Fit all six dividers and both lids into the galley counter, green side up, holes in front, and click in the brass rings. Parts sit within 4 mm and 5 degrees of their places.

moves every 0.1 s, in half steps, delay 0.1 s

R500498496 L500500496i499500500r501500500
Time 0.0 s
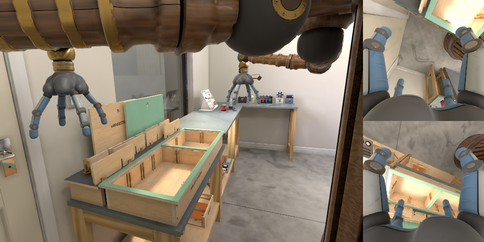C513 R602541582500600500432500427195t500390679i609500679m500609679r391500679e677487511 L407537414500600500568500573195t500610679i610500679m500390679r390500679e421480311

R484502486500504500500t500506500i494500500m500494500r506500500 L496504494500512500500t500494500i494500500m500506500r506500500
R456510468500510500500t500512500i489500500m500489500r511500500 L488514492500532500500t500488500i488500500m500512500r512500500
R430518449500516500500t500511500i489500500m500489500r511500500 L478524488500550500500t500489500i488500500m500512500r512500500
R412522437500520500500t500509500i489500500m500489500r511500500e468520518 L472532486502566500500t500491500i489500500m500511500r511500500e502514494
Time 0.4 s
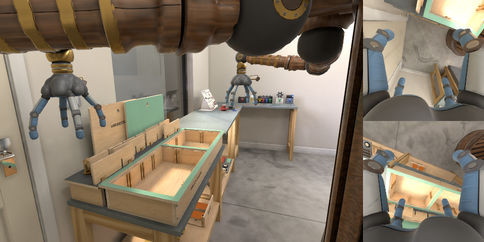C513 R593543576500600500427500432178t500401679i599500679m500599679r401500679e674491512 L405539413500600499582500557178t500599679i599500679m500401679r401500679e421482311

R406524431500522500500t500506500i489500500m500489500r511500500e462518522 L468536484502574500500t500494500i489500500m500511500r511500500e504512492
R405526429500522500500t500505500i489500500m500489500r511500500e454524524 L468536482500576500500t500495500i489500500m500511500r511500500e502514496
R406528431500520500500t500505500i489500500m500489500r511500500e448528526 L470536482500576500500t500494500i489500500m500511500r511500500e504514494
R404526433500520500500t500507500i489500500m500489500r511500500e444518528 L470536484502576500500t500493500i489500500m500511500r511500500e502514498
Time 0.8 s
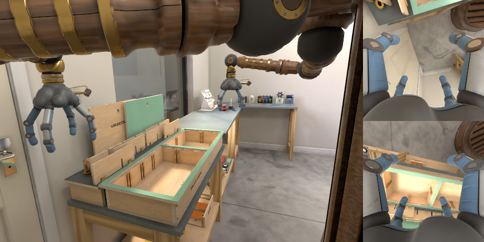C513 R575549563501600500418501443161t500408679i588500679m500588679r412500679e668494515 L399547410500600500600500510160t500592679i587500679m500413679r413500679e422484309

R404526431498522502500t500508500i489500500m500489500r511500500e444490530 L470536486502576502500t500492500i489500500m500511500r511500500e502516496
R404526431498522502500t500508500i489500500m500489500r511500500e440490530 L470536484500576502500t500492500i489500500m500511500r511500500e500512504
R406524431500522502500t500508500i489500500m500489500r511500500e430508527 L470536484500576502500t500491500i488500500m500511500r512500500e500510502
R404526431500522502500t500509500i489500500m500489500r511500500e424524525 L470536484500576500500t500491500i488500500m500512500r512500500e502512504
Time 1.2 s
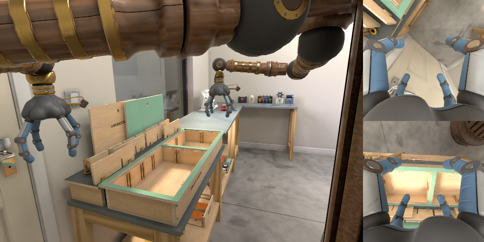C513 R554555549501600500409501458138t500417679i575500679m500575679r425500679e656494521 L392555407500600500588500453138t500583679i574500679m500426679r426500679e422487307

R406526433500522502500t500509500i488500500m500488500r512500500e418526523 L470534484500576500500t500491500i488500500m500512500r512500500e502512506
R406528433498522500500t500509500i488500500m500488500r512500500e412526519 L468534486502576502500t500491500i488500500m500512500r512500500e498510506
R406528431498522500500t500509500i488500500m500488500r512500500e408526517 L470534486502576502500t500490500i488500500m500512500r512500500e500510504
R406526431500520502500t500511500i487500500m500487500r513500500e406526511 L472534484500574502500t500488500i488500500m500513500r512500500e498512508
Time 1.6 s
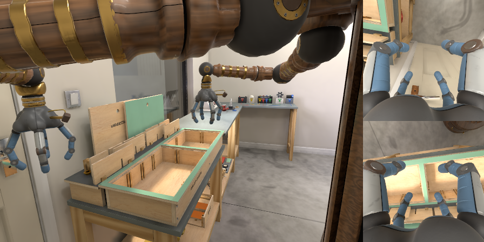C513 R531562532501600500403501477110t500430679i559500679m500559679r441500679e634500527 L384564404500600500541500409109t500569679i558500679m500441679r442500679e423489306

R406526433500520502500t500512500i487500500m500487500r513500500e406528507 L476530486500564500500t500488500i487500500m500513500r513500500e500510508
R408524435500522502500t500512500i487500500m500487500r513500500e402526503 L482522490500550500500t500488500i487500500m500513500r513500500
R420522441500520502500t500513500i487500500m500487500r513500500e412522499 L490512494500530502500t500487500i487500500m500513500r513500500
R436518454500514502500t500513499i487500499m500487499r513500499e426520495 L498502498500512502500t500487500i487500500m500513500r513500500
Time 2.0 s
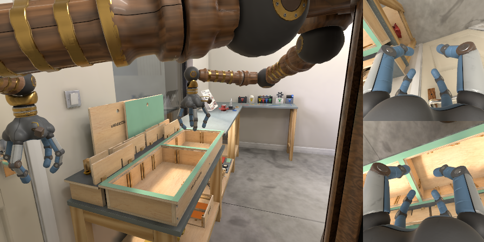C513 R511568518501600500400501492079t500445679i544500679m500544679r456500679e614505527 L379570402501600500504500400078t500554679i543500679m500457679r457500679e423491307

R462510470500508502500t500513499i487500499m500487499r513500499e454512496 Lt500487500i487500500m500513500r513500500
R488504488500504502500t500513500i487500500m500487500r513500500 Lt500487499i487500499m500513499r513500499
Rt500512500i488500500m500488500r512500500 Lt500487499i488500499m500512499r512500499
Rt500511500i495500500m500495500r505500500 Lt500487500i494500500m500506500r506500500
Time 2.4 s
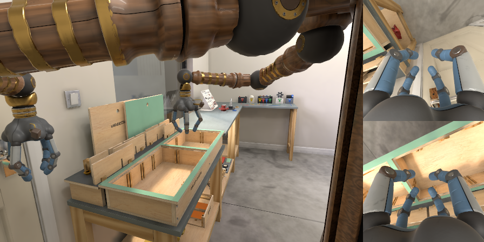C513 R505569514501600500400501497052t500459679i531500679m500531679r469500679e609506527 L379570402500600500503500400050t500539679i530500679m500470679r470500679e423490307

Rt500512500i495500500m500495500r505500500 Lt500489500i496500500m500505500r504500500
Rt500509500i499500500m500499500r501500500 Lt500498500i498500499m500502499r502500499
Rt500509495i482500492m500482492r518500492 Lt500491495i482500491m500518491r518500491
Rt500502500i498500500m500498500r502500500 L504496498t500497500i499500500m500501500r501500500
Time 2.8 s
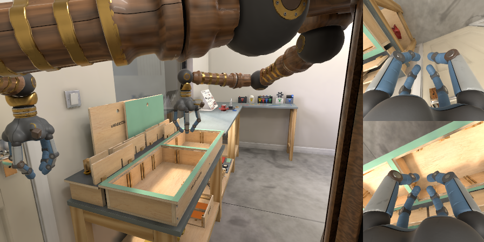C513 R505569514500600500400500496029t500474678i523500678m500523678r477500678e609507527 L379570402500600500503500400029t500528678i521500677m500479677r479500677e423490307

R504496500t500504498i493500497m500493497r507500497
Rt500516493i481500488m500481488r519500488 Lt500500502
Rt500499501i505500502m500505502r495500502 L504498500t500492496i489500494m500511494r511500494
Rt500500501i499500500m500499500r501500500 Lt500499500i501500500m500498500r499500500
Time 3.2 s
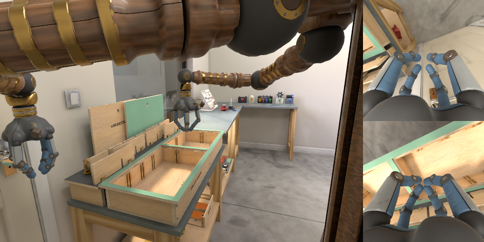C513 R506569515500600500400500496007t500484673i510499672m500511672r490499672e609506527 L379569401500600500503500400027t500524678i523500678m500478678r477500678e423490306

Rt500492505i513501506m500512506r487501506 Li503500501m500497501r497500501
B501496501
Li504500502 B503490503
R504500500i503500502 B506483506
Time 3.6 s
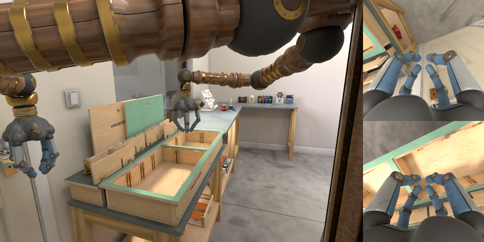C513 R506569515500600500400500496026t500476678i523500678m500522678r478500678e610506529 L380570402500600500504500400027t500524678i523500678m500477678r477500678e424490308

Rr499500501 B509477509
B511470510
B512465512
B514459514
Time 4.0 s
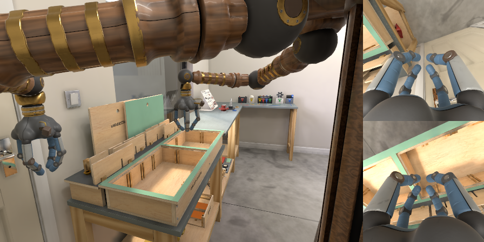C513 R506569525500600500400500493027t500476679i524500679m500523678r476500679e610507541 L384570408500600500507500400027t500524678i524500679m500477678r477500678e431490315

B517454517
B519450518
B520446519
B521442520
